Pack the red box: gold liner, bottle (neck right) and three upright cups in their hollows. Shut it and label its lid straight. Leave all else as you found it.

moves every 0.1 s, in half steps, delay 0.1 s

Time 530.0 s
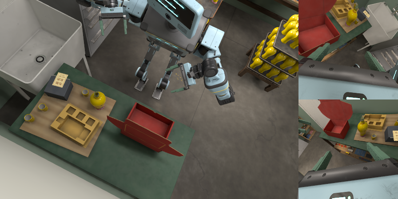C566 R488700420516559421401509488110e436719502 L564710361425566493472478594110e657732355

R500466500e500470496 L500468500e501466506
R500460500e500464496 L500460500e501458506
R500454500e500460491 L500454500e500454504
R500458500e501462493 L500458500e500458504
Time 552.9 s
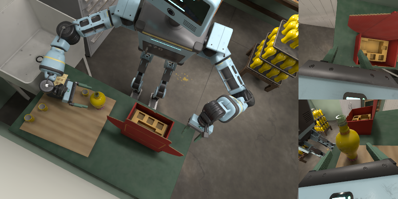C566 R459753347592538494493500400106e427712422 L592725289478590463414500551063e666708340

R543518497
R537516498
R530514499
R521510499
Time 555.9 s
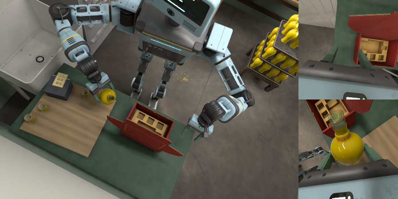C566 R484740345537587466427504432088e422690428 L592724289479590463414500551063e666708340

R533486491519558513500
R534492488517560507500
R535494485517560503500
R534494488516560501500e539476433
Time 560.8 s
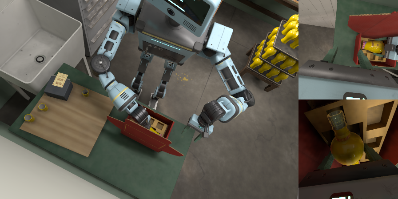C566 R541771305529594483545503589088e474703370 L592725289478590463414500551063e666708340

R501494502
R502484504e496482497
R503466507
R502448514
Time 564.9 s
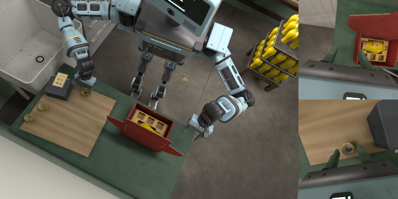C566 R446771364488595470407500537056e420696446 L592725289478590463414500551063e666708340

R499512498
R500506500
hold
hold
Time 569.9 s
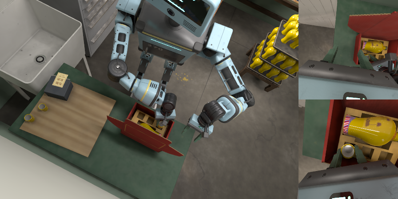C566 R564766315500595468400500500038e495702365 L592725289478590463414500551063e666708340

R500526500
R500516500
R500510500
hold
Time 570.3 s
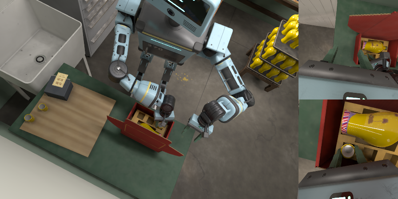C566 R564771315500595467400500500038e496705366 L592725289478590463414500551063e666708340

hold
hold
R500504500500500500516
R500502500
R500496500
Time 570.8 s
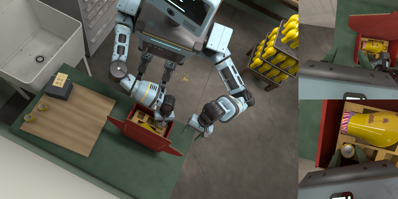C566 R564771315500594467400500499051e496705366 L592725289478590463414500551063e666708340

R497486499
R500468500
R496452502500502500500
R482442504500506500500
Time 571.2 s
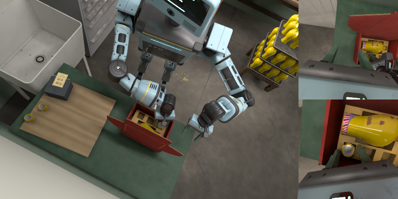C566 R564766315500594467400500500054e495704365 L592725289478590463414500551063e666708340

R465442506500510500500
R441454511502516499500e449466504
R419468517502524499500
R405478519500528500500
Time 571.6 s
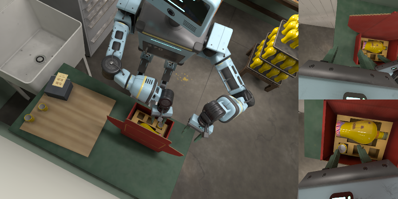C566 R554756316497595468400501509054e488697366 L592725289478590463414500551063e666708340

R399484520500530500500
R395486521501532502500
R395488521501532502500
R395488521500528500500
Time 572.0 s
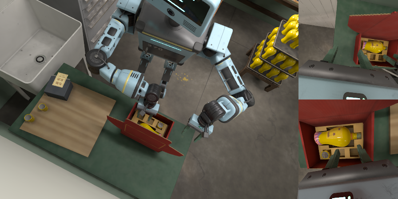C566 R532752321490594469405500532054e471694370 L592725289478590463414500551063e666708340

R394490520502522499500
R392492516502516499500e426488549
R392494514501510502500
R392496512
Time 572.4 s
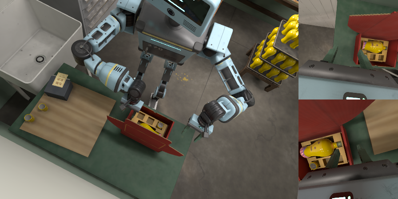C566 R509750325486595471411501546054e454693380 L592724289478590463414500551063e666708340

R392500512
R390500511
R391498512e441494571
R391498512e449492569
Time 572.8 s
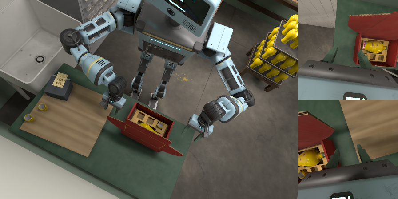C566 R486749328485595471411500546054e439692394 L592725289478590463414500551063e666708340

R392498510e455494568
R392502510
R391502512
R391504512498500501500
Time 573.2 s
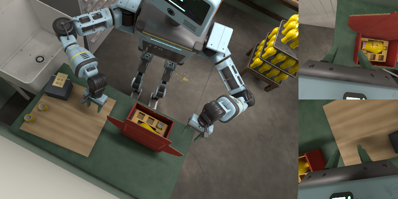C566 R463749330485595471411500546054e430691408 L592725289478590463414500551063e666708340

R390506511
R392508510
R392508512498500501500e485498543
R392510512496500502500e487496542
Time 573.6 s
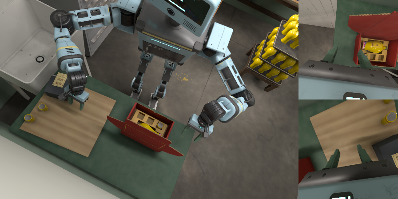C566 R439751333485594470411500546054e424692421 L592725289478590463414500551063e666708340

R390508511
R390508511496502502500
R392510512
R392510512499500503500
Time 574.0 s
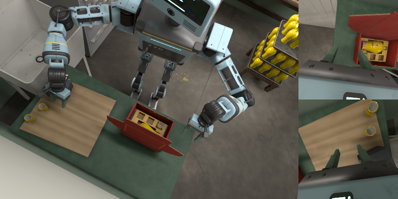C566 R415753335484594468412501547054e422693428 L592725289478590463414500551063e666708340

R396512510
R412522507496500502500
R431532504
R455540499
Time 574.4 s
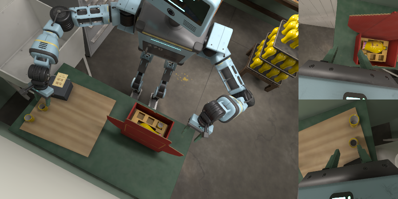C566 R395757337483593467411501546054e422695430 L592725289478590463414500551063e666708340

R476542496
R490536494
R496524497e502502490
R499512498
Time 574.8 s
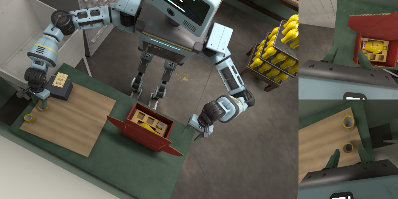C566 R390765336483593467411501546054e423698427 L592725289478590463414500551063e666708340

hold
hold
hold
R500506500
R500514500
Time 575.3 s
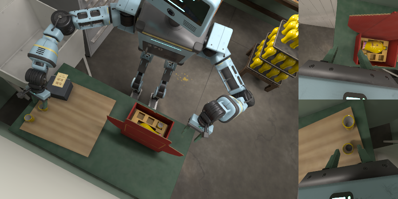C566 R390766336483593467411500547054e423698426 L592725289478590463414500551063e666708340

R499524498
R499530498
R499530498
R498526496
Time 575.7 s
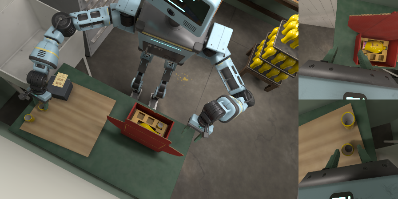C566 R390771336483593467411500547054e423700425 L592725289478590463414500551063e666708340

R501520497
R499512498
hold
R500502500
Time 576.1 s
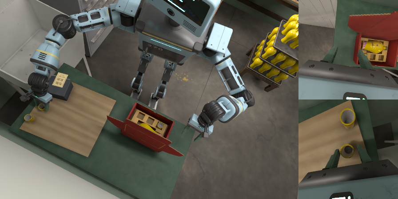C566 R389774336483593467412500547054e424701423 L592725289478590463414500551063e666708340

hold
hold
R500498500500500500480
hold
R500500500
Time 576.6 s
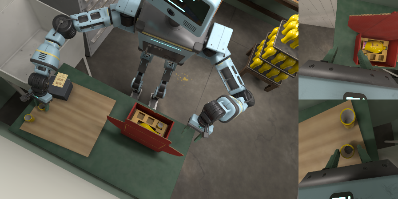C566 R390775336483593467411500547053e424702423 L592725289478590463414500551063e666708340

hold
R500500500
R500494500500500500493
R503484501500500500504
R516472501500498500500
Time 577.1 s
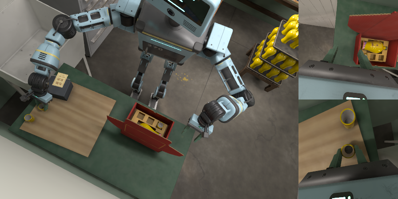C566 R390774336483593467411500547039e424701423 L592725289478590463414500551063e666708340

R535466499500496500500
R560464496500494500500
R582464494500492500500
R597468494502488499500
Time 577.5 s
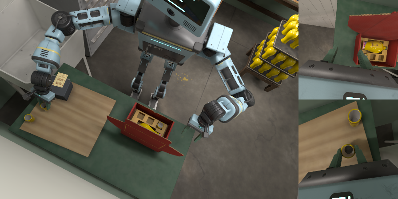C566 R397767335484593466410500544039e423698427 L592725289478590463414500551063e666708340

R605470492501486497500
R608472490499488498500e499484498
R609474492500488500500
R609472492500486500500
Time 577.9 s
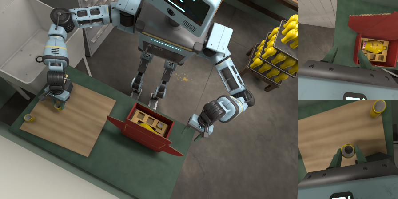C566 R419761334487593465407501536039e422696428 L592725289478590463414500551063e666708340

R609472492500486500500
R608474490502488499500
R608474490502488499500
R608476490500490500500e513488458
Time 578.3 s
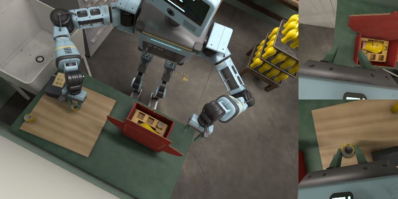C566 R442755332490593464404500527039e423694424 L592725289478590463414500551063e666708340

R608476490499492498500e516486455
R608480490e522490445
R608482490500496500500
R608482490500496500500
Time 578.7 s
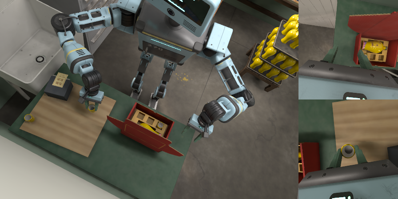C566 R466750330493593463402501522039e427692413 L592724289478590463414500551063e666708340

R608482490500496500500
R608482490
R610482489500498500500e552488428
R610484489500496500500e558486430
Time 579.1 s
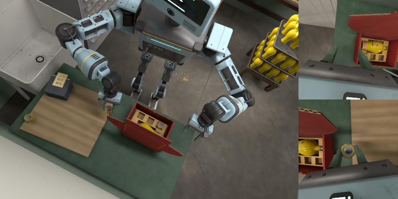C566 R489746328493593463402500519039e435691399 L592725289479590463414500551063e666708340

R608486488e565490431
R608492488501498497500e570496433
R608498490501496497500e574498438
R607508491500496500500
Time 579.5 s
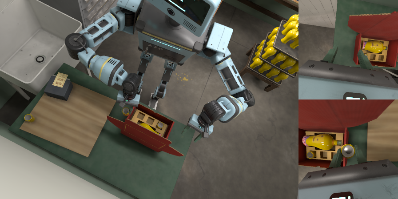C566 R512743325494593463402501517039e449689384 L592725289479590463414500551063e666708340

R606512489
R604522490500498500500
R598524491
R579532493499498498500
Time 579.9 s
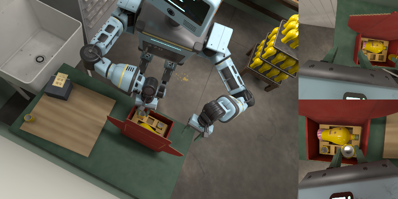C566 R535746323495593464401500515039e467691372 L592725289479590463414500551063e666708340

R558542497499498498500
R534550497
R514550498
R504540498
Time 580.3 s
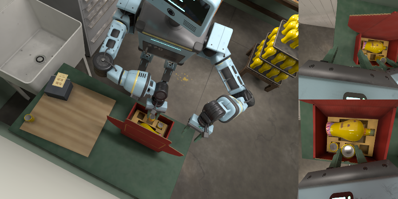C566 R548755322495593463401501514039e479697368 L592725289479590463414500551063e666708340

R500526500
R500512500
Re502494499
hold
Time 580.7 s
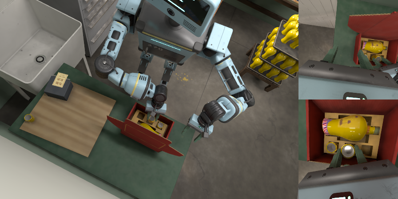C566 R549761321496593463401501514039e480700368 L592725289478590463414500551063e666708340

hold
R498506501
R498512501
R498522501
